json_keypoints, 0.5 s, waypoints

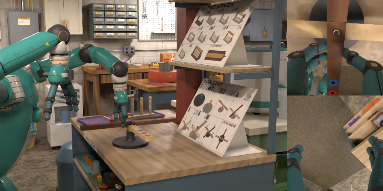R 288 -441 238, 0 0 -100, 49 87 -1, 126, tips 0 -75 146, 12 74 147, -12 74 147. L 521 -58 99, 3 3 -100, 21 -98 -2, 24, tips 0 21 145, 12 -20 146, -12 -20 146. Base. Camera 355 -1595 470, 17 97 -16, 99 -17 0
{"right": {"points": [288.6, -440.1, 358.4, 252.2, -504.2, 238.8, 324.2, -377.1, 238.0], "thumb": [0.0, -74.9, 145.6], "index": [11.5, 73.7, 146.7], "middle": [-11.5, 73.7, 146.7]}, "left": {"points": [517.6, -61.3, 218.8, 525.7, -79.7, 98.5, 516.5, -36.8, 99.3], "thumb": [0.0, 20.6, 144.8], "index": [11.5, -20.3, 146.3], "middle": [-11.5, -20.3, 146.1]}, "base": [0.0, 0.0, 0.000]}

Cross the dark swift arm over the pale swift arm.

{"right": {"points": [288.4, -440.1, 358.3, 251.9, -504.2, 238.7, 324.0, -377.1, 237.9], "index": [11.5, 73.6, 146.8], "middle": [-11.5, 73.6, 146.8]}, "left": {"points": [517.4, -61.3, 206.3, 524.2, -72.3, 86.1, 518.1, -44.0, 86.6], "thumb": [0.0, -3.6, 134.0], "index": [11.5, -1.2, 139.2], "middle": [-11.5, -1.2, 139.1]}}
